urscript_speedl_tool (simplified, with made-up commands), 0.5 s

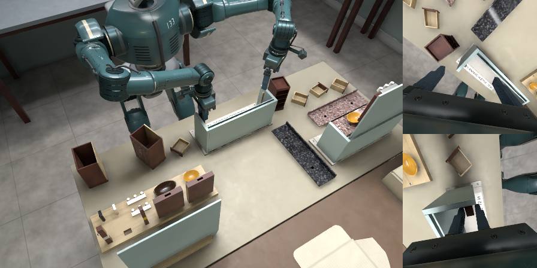R 8 888 746, 1 100 -1, -47 1 88, 24. L 272 788 852, -2 100 -1, -52 -1 -86, 110. Base. Camera 1039, 0 81 59, 100 0 0

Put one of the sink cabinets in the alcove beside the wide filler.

right: speedl(in_tool([0.004, -0.001, -0.035, 0.01, 0.01, -0.02]), a=5)
right: rq_move(190)
left: speedl(in_tool([0.018, -0.023, -0.006, 0.00, 0.00, 0.00]), a=5)
left: rq_move(0)
set_base([0.000, 0.000, 0.000])
